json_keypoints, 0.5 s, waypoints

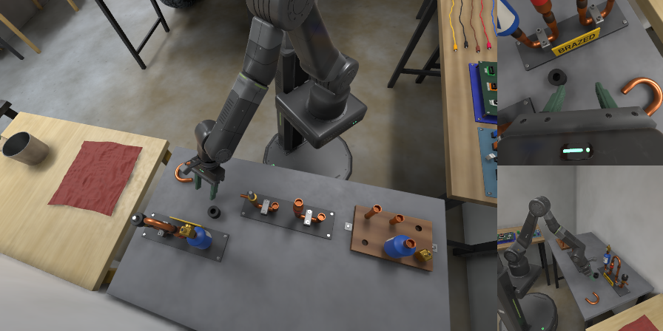R 116 -588 863, 19 -48 -86, -94 -35 0, 58. Base. Camera 487 -522 1592, -44 13 -89, 54 83 -14
{"arm": {"points": [93.5, -530.7, 965.3, 152.4, -574.6, 862.7, 79.0, -602.3, 862.4]}, "base": [0.0, 0.0, 0.000]}

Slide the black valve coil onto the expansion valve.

{"arm": {"points": [137.7, -530.0, 962.2, 202.7, -563.6, 859.3, 135.0, -603.1, 859.2]}, "base": [0.1, 0.0, 0.000]}
